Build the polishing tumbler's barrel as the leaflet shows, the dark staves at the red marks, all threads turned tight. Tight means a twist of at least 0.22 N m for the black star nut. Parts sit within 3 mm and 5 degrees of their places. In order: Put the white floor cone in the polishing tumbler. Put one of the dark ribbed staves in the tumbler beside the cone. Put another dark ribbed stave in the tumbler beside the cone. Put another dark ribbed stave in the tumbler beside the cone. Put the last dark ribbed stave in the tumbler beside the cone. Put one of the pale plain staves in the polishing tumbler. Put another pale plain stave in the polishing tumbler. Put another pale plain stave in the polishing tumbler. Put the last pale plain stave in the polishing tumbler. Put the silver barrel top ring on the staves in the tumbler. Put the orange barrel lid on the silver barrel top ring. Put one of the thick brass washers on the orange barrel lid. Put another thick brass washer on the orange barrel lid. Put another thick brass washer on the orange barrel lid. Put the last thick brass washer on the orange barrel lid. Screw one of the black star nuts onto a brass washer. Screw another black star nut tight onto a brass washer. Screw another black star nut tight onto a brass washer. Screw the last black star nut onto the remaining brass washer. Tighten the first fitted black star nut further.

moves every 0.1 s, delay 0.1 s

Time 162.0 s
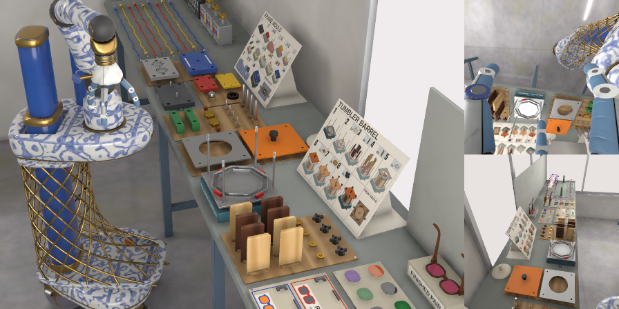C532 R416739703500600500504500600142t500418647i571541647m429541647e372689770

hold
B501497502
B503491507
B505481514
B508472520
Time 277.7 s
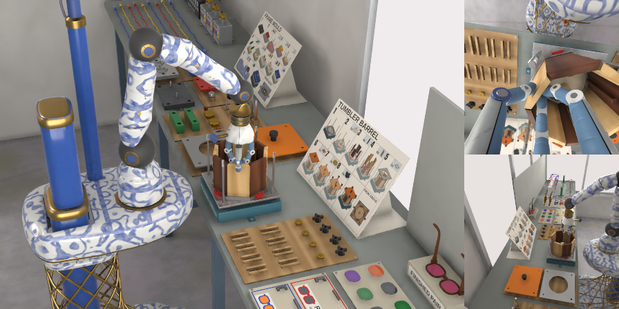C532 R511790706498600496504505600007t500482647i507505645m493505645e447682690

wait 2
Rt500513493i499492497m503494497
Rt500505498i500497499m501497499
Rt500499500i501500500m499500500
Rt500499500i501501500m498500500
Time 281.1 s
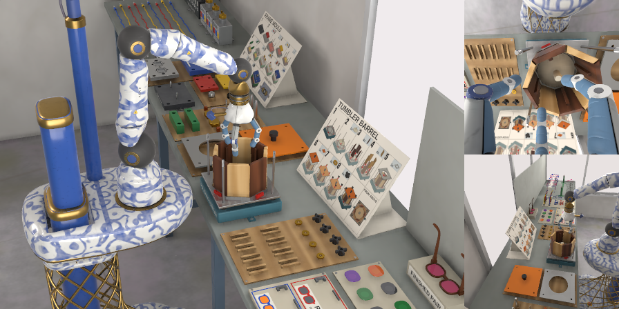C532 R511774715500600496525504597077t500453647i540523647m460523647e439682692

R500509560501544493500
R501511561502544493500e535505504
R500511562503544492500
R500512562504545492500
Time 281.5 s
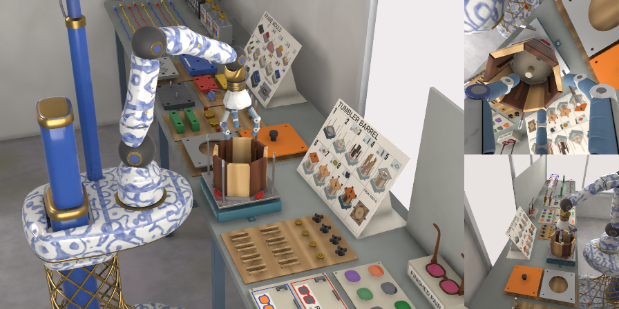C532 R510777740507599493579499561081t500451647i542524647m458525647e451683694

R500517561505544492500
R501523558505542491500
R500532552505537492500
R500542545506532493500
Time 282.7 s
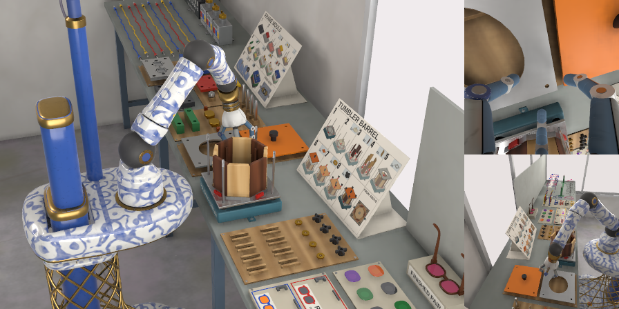C532 R509820783519598490589479459081t500451647i542524647m458525647e480707729

hold
hold
hold
R499503500
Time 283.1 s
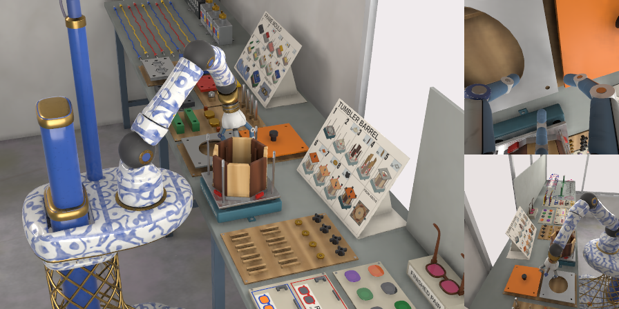C532 R510821783519598491589479459081t500451647i542524647m458525647e480707729

R499508500
R500513500
R500515500
R500512500
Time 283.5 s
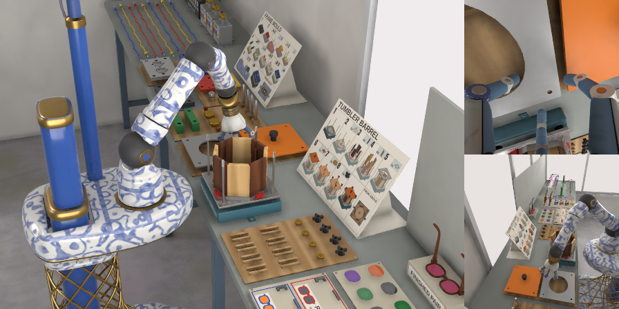C532 R509825783519598491589479459081t500451647i542524647m458525647e481709730

R500508500
R500504500
hold
hold
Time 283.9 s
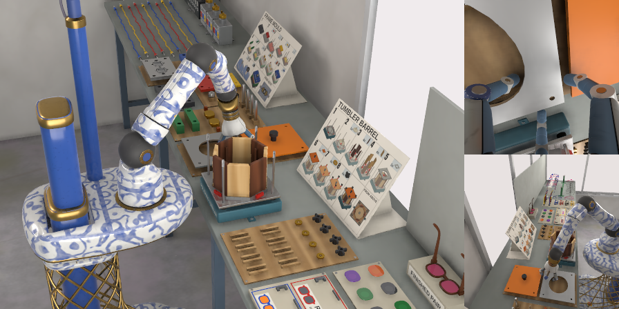C532 R509828783519598491589479459081t500451647i542524647m458525647e482711732

Rt500503500i498498500m502498500
Rt500505500i496497500m504497500
R500500500t500505500
Rt500505500i496498500m504498500
Rt500505500i496498500m505498500
Rt500505500i499500500m501500500
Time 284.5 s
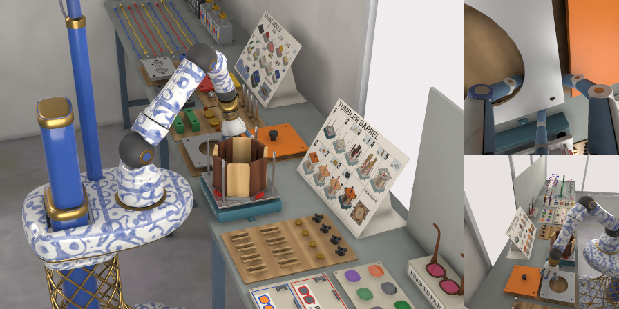C532 R509828783519598491589479459073t500457647i539522647m461522647e482711732

Rt500505500
Rt500502500
Rt500507498i489493498m512493497
R500500499t500515495i478487493m523486493
Rt500522493i470483489m530482489
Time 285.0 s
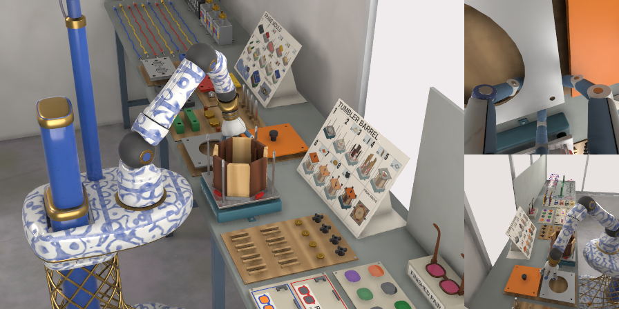C532 R509828783519598491589479459067t500462646i537522646m463522646e482711732

hold
Ri472484490
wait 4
R500498500
hold
hold
R499498500
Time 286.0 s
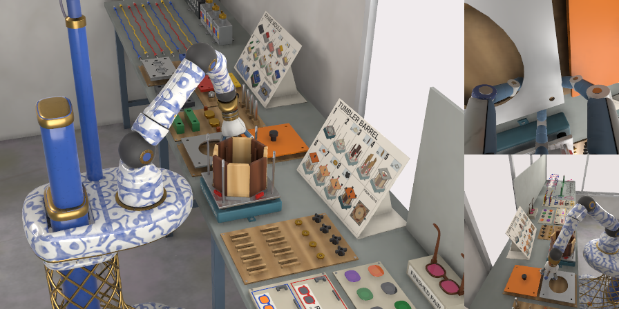C532 R509828783519598490589478459064t500463646i535521646m464521646e481711732

hold
R500497500
R500493500i473483490m528484490
R500488500
R499485500
R499485500
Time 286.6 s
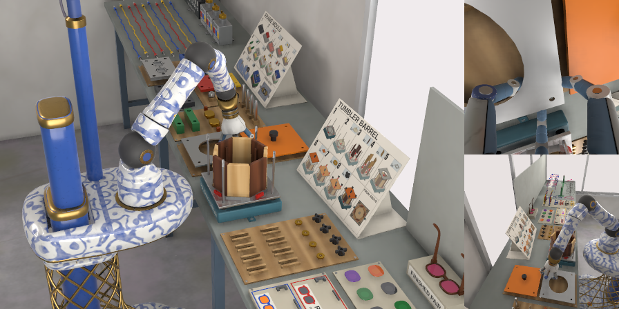C532 R509826783520598490588478459065t500462646i535521646m464521646e481710731

R499489500
hold
R500498500
R500498499501500502500
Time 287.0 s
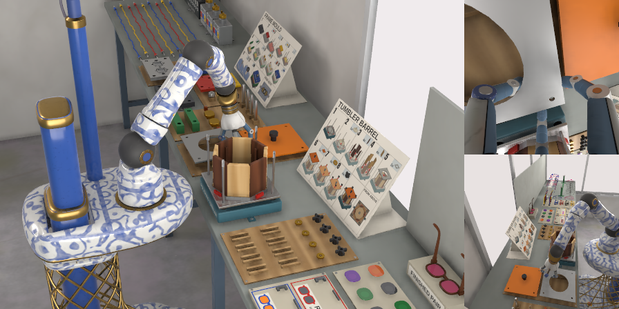C532 R509822783520597490588477459065t500461646i536521646m465521646e479708730

hold
hold
R500498500501500502500i474483490m526483490
hold
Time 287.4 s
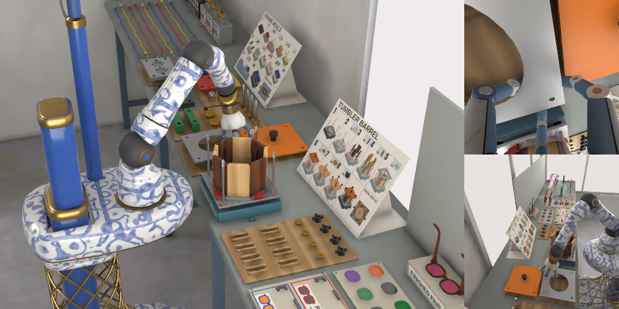C532 R509822783520598490588478459065t500461646i536521646m465521646e480708730

R499497500
R499493500501500502500
R499485500
R500472500
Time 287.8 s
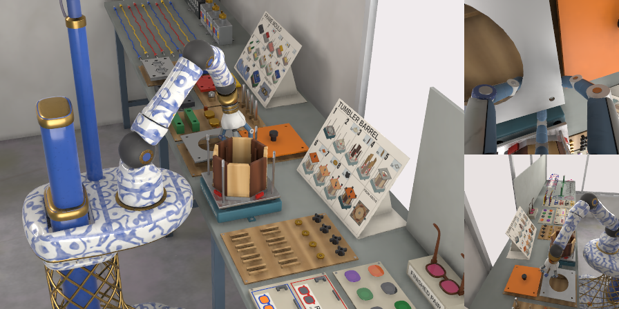C532 R509821783520598490589478459065t500461647i536520646m465521646e479707729

R500461499501500502500
R500453498
R501449495e489483480
R503447490t500523492i474484491m525482491e488482477
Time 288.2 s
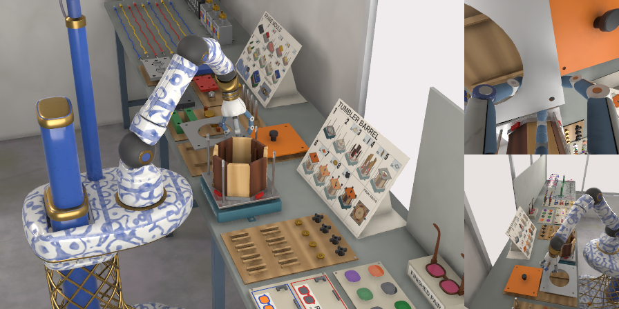C532 R509806783519598491589479459065t500461647i536520646m465521646e475701723

R505449483e487482476
R508454475501500503500e485483474
R510460468e484484473
R513467461e482485473
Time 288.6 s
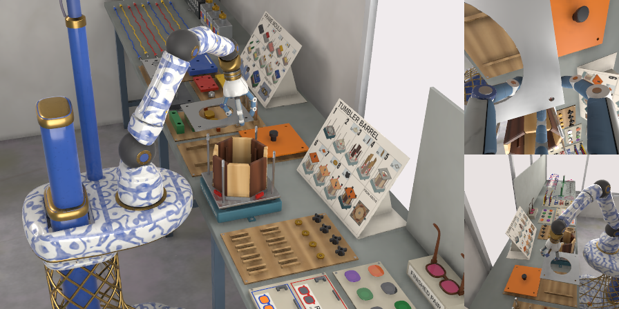C532 R512784776519598491589480459065t500461647i535520646m464520646e469692712

R514473456501501502500e481487474
R515480453501501503500e482490477
R516485451e482491480
R516488451501500502500i475483491e484493483
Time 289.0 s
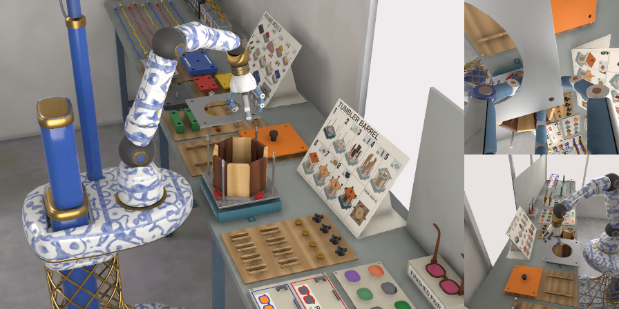C532 R518773757517598492589481458065t500461647i535520646m464520646e460686701

R516488451501500503500
R515488451
R515488452
R515491452501501502500
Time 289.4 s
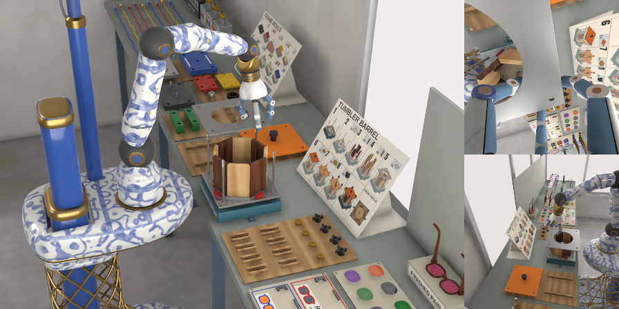C532 R527767733516599493589483458065t500460647i535520646m464520646e452683693

R514497454
R511511465
R507522478500500502500
R504522489
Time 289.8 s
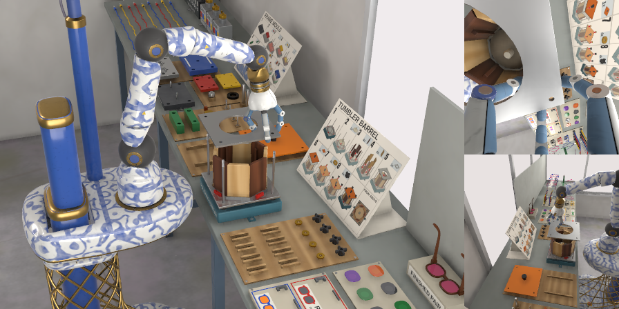C532 R533768717515599494589484458065t500461647i536520646m465520646e451683691

R501515496
R499507500
Rt500524492i476482491m525482491
R499499500501500502500
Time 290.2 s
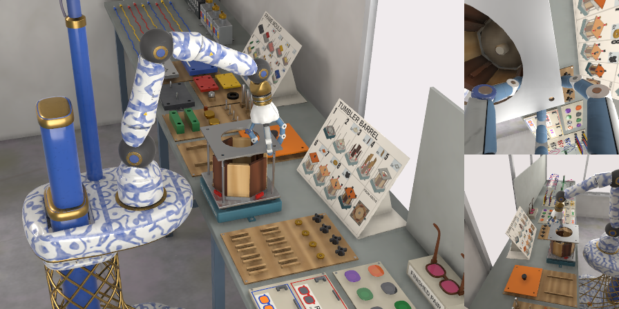C532 R534776714515599493589484458065t500461647i536520646m465520646e454684691

hold
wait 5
R500499500
hold
hold
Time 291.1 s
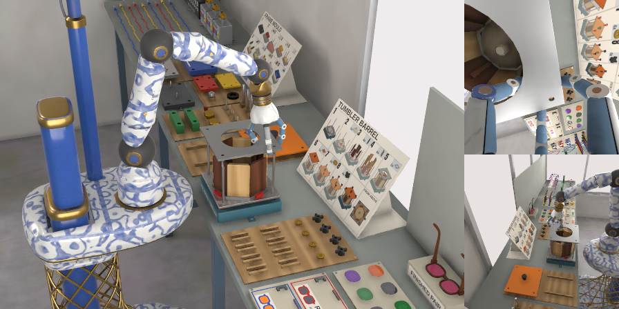C532 R534776714514599493589484458065t500461647i536519646m465520646e455684691

R499498500
R499499500m524481491
R500502500
R500505501501500502500
R500506501
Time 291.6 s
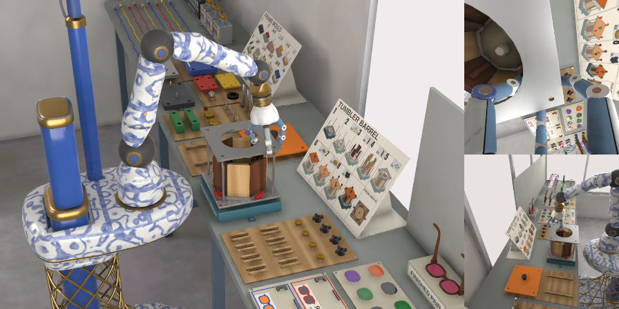C532 R534778714514599493589484458065t500460647i536519646m464520646e455684691

R500506500501500502500
R500508499
R500509500
R500510500
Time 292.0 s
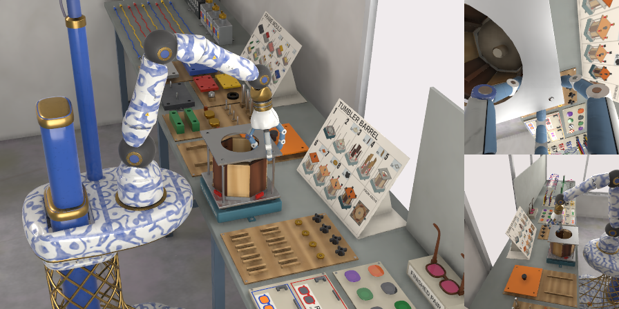C532 R534782714514599493589485458065t500460647i536519646m464520646e458685691

R499511500
R499509500
R500506500
hold
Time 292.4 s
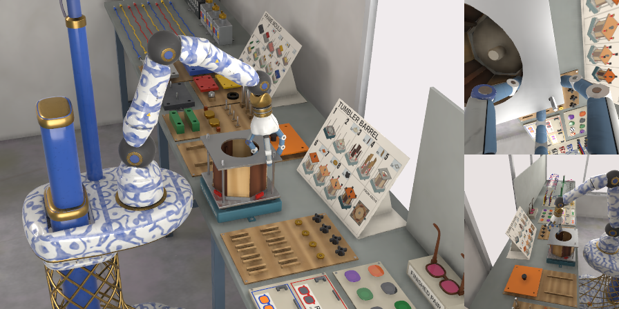C532 R534787714514599493589485458065t500461647i536519646m464520646e459685691

R500500500
hold
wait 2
R500501500500500499500t500513497i487491497m512490497
Rt500501500i499500500m501500500
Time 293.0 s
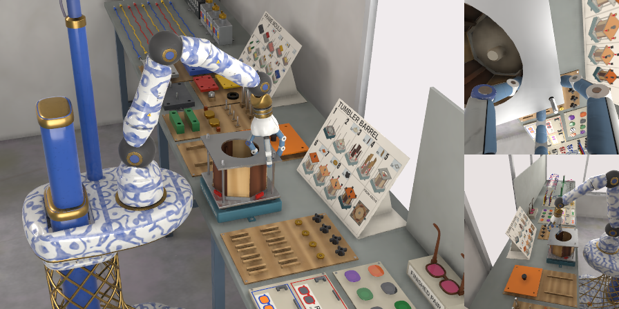C532 R534787714513599493589485458064t500461646i536519646m464520646e460685691

Rt500499500i501500500m499500500
Rt500498500i501500500m499500500
Rt500498500i501500500m499500500
Rt500497500i502501500m498501500
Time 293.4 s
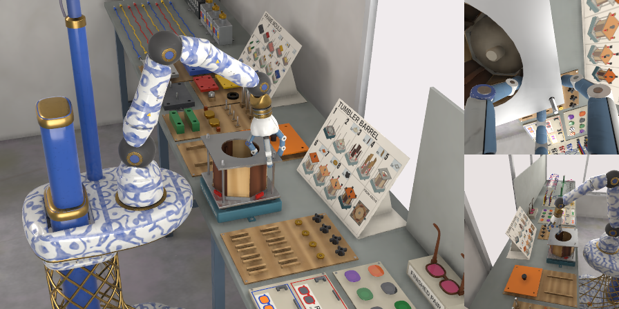C532 R534787714514599493589484458069t500459647i538521646m463521646e460685691

Rt500493500i505503500m495503500
Rt500494500i505503500
Ri502502500m497502500
Rt500499500
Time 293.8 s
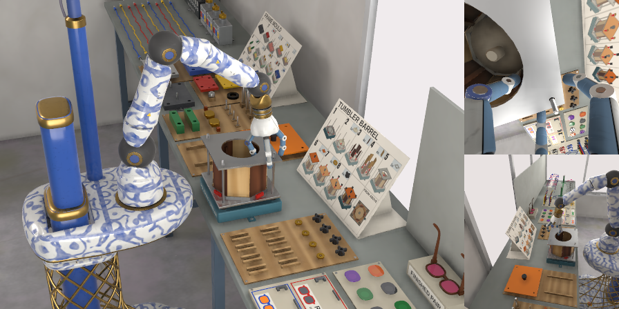C532 R534787714514599493589484458080t500452647i542523646m458523646e460685691

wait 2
Rt500505500i495498500m505498500
hold
Rt500505500
Rt500505500i496498500m504498500
Rt500505500i496497500m504498500
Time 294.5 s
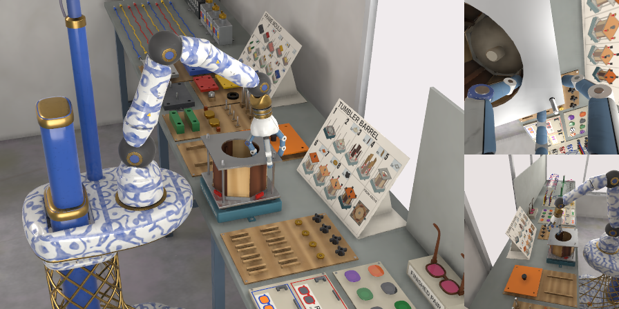C532 R534787714514599493589484458071t500457647i538522646m462522646e460685691

Rt500505500m504498500
Rt500503499i496497499m504497499
Rt500512497i485491496m515491496
Rt500520494i474485491m525485491
Rt500522493i471484489m528484489
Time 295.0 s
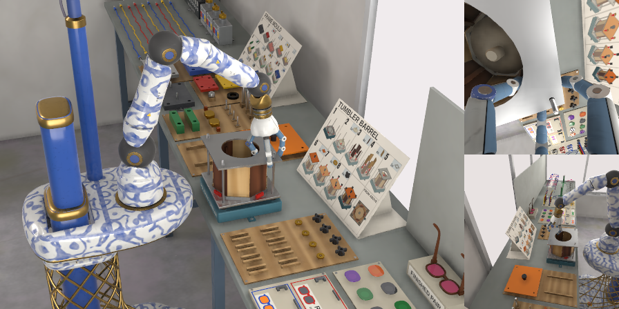C532 R534788714514599493589484458065t500461646i535521646m465521646e460685691

hold
Ri473483490m527484490
R499498500500499501500t500520494i479485491m520487492
Rt500517495i488490496m514489496
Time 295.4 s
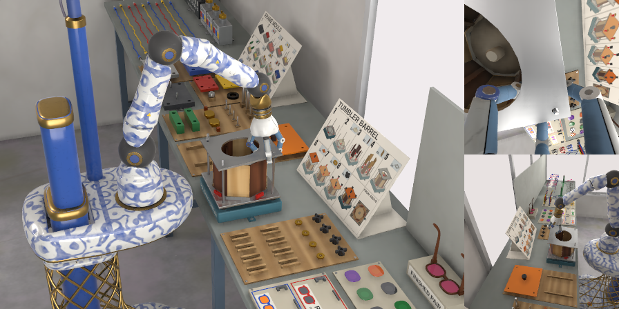C532 R534788714514599493589484458035t500472643i519513641m479513641e460685691

R500499500500499500500i488489496
Rm514488494
R500499500500499500500i487487494m515487493
hold
hold
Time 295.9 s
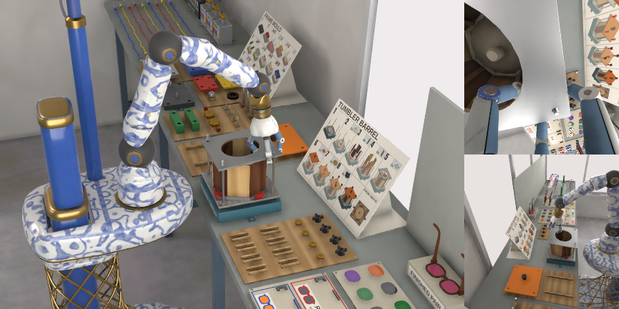C532 R534788714514599493590484459035t500473644i520514643m478513643e460685691

hold
R500498499501501501500
Ri488487494m515487493
Rm510490494
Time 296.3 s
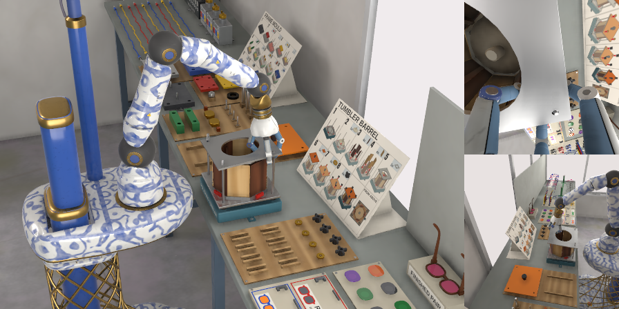C532 R534788714514599493590484459027t500477643i518510642m482511642e460685691

Rt500513496i490492496m510492496
Rm509493497
hold
hold
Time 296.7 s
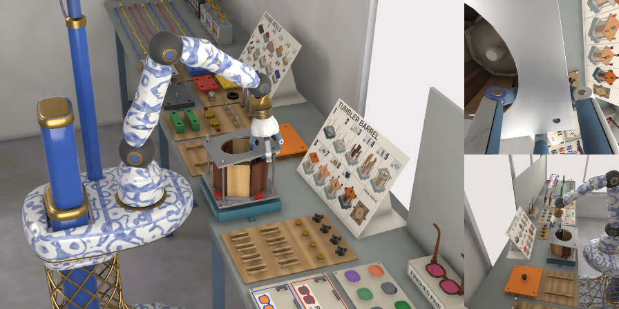C532 R534788714514599494590485458012t500484641i513506640m488506640e460685691

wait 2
Rt500505498i496496498m504496498
Rt500500499i499500500m501500500
Rt500499500i501500500m499500500
Rt500499500i501500500m499500500
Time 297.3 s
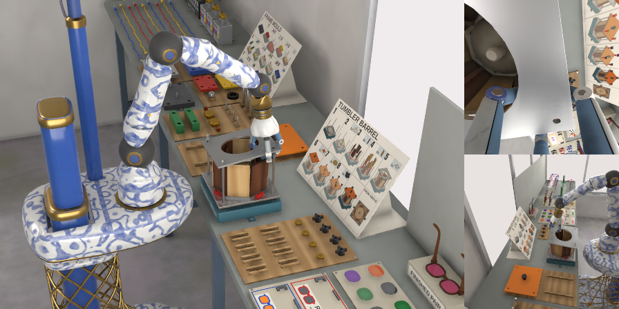C532 R534788714514599494590485458015t500483642i513507641m487507641e460685691

Rt500499500i501500500m499500500
Rt500498500i502500500m498500500
Rt500497500i503501500m497501500
hold
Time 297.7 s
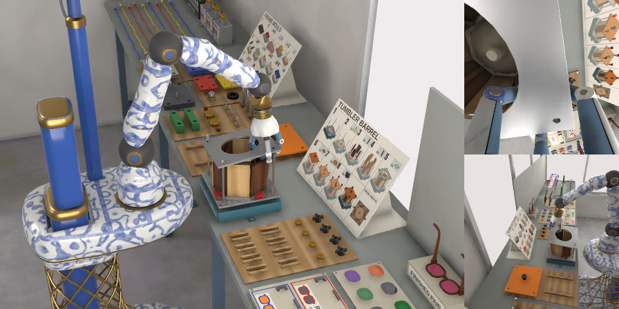C532 R534788714514599494590485458021t500480642i516508641m484508641e460685691

hold
Rt500500499i501500499m499500499
hold
Rt500501499
Ri500499500m501500500
Ri499499500m501499500
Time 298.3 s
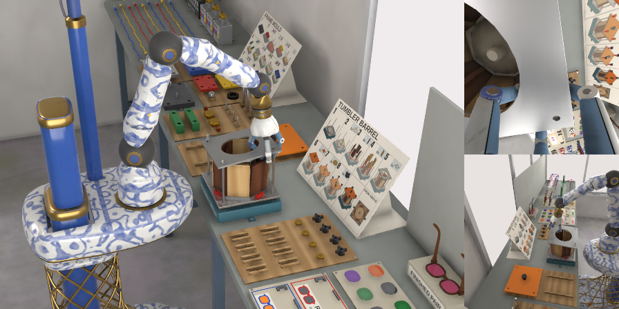C532 R534788714514599494590485458025t500478642i518509641m482509641e460685691

Rt500502500
Rt500490503i509506504m490506504
R500500500t500485504i514509505m485509505
R500501500t500483504i517511505m483511505
R500501500t500487503m488508503
R500500500t500492502i507505502m493505502
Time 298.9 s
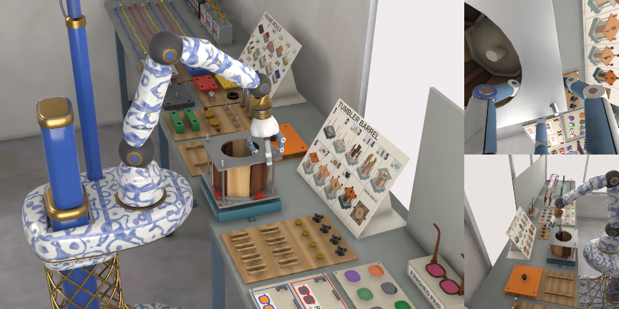C532 R534788714514599494590485458060t500462646i533518646m467518646e460685691

R500500499t500498500i501501500m500501500
R501501499t500510498i489494498m512494497
Rt500504499i497499499m503498499
Rt500505499i495497499m505497499
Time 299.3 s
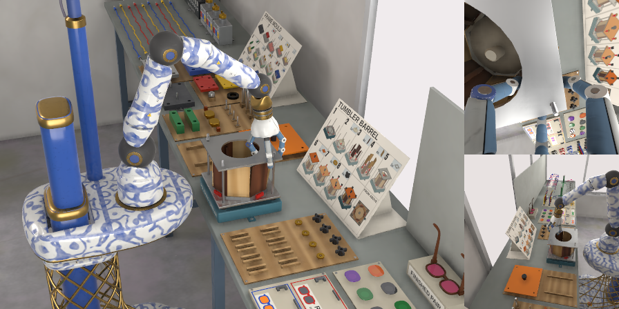C532 R534788714513599494590485458058t500462646i532518646m469518646e461686691

R500500500t500509498i488493497m511493497
Rt500513497i484490495m516490495
Rt500509498i489493497m511494497
Rt500503499i497498499m503498499
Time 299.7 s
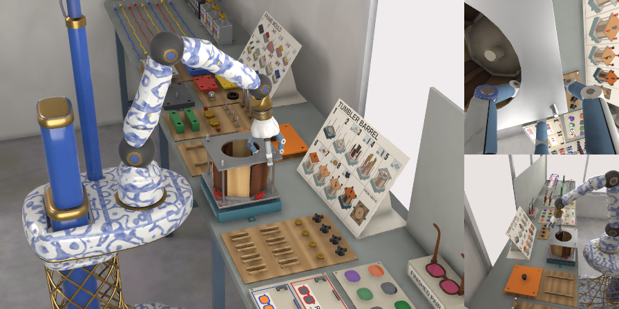C532 R534789714513599494590485458044t500467645i525515645m475515644e461686691

Rt500499501i502500501m497501501
Rt500498501i504501501m496501501
R500499500500500501500t500497501i505501501m495502501
R499499500501500503500m496502501
R499499500503500505500t500498500i503501500m497502500
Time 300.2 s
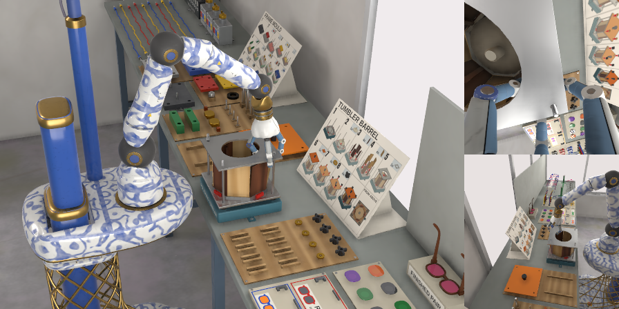C532 R534789714512599494590486458052t500464646i529516646m472516646e462686691

R500498500504500507500i502501500m498501500
R500498500505500509500t500499500
R499499500505500509500t500501500i499500500m501499500
R499500500504500509500t500505499i494498499m505497499
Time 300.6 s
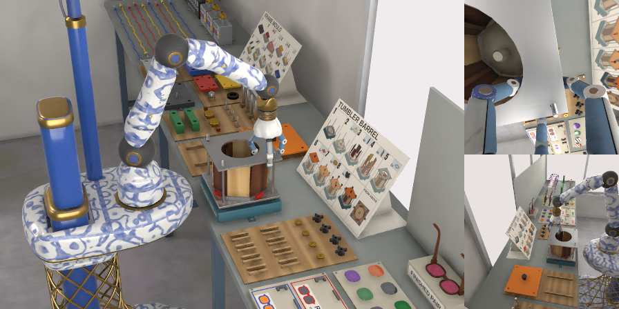C532 R534788714502600499591498458058t500462646i532518646m468518646e465687689

R499500500504500509500t500507498i492496498m507496498
R499500500505500509500t500505499
R498499500505500509500t500505499i497497499m504498499
R498499501505500508500t500503500i501499500m499500501
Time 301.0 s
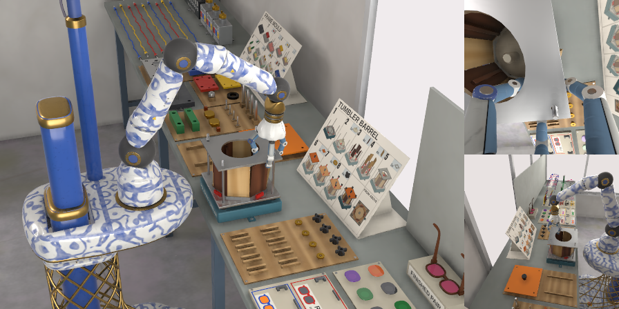C532 R533788715488599506590513458050t500464646i527516645m473516645e471690688

R498499501505500508500t500501500i502499501m497501502e514508491
R498499501504500509500i503500501m497500501
R498500501504500509500
R497500501504500508500t500499500m499500500
